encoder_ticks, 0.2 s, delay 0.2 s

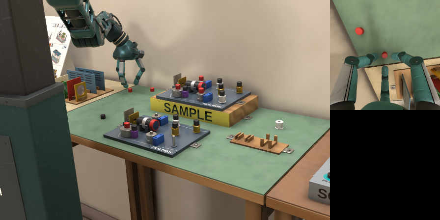R joints -23 44 51 -39 -85 -104, 607 152 38, 0 0 -100, -61 79 0, 35, tips 0 -26 152, 22 13 152, -22 13 152. Torso joints 667. Base. Camera -693 -660 480, 84 43 -35, 44 -90 -6
1783,2553,2623,1609,1085,859,35,0,-26,152,22,13,152,-22,13,152,667,0,0,2048

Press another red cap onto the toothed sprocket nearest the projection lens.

1783,2553,2622,1609,1086,860,35,0,-25,152,23,13,152,-22,12,152,665,0,0,2048
